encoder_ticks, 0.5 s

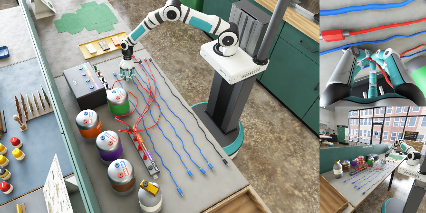R joints 39 64 75 29 45 -92, 609 -332 24, 22 26 -94, 81 49 32, 16, tips 0 -17 144, 8 -3 140, 10 12 144, -9 13 144, -15 -5 144. Torso joints 747. Base. Camera 1008 910 1285, -30 -56 -78, -88 47 0
2490,2771,2896,2375,2562,1002,16,0,-17,144,8,-3,140,10,12,144,-9,13,144,-15,-5,144,747,0,0,2048

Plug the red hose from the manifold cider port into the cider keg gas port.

2490,2731,2917,2366,2579,1014,1,0,-11,142,8,-2,139,5,7,140,-5,7,140,-8,-3,140,747,0,0,2048
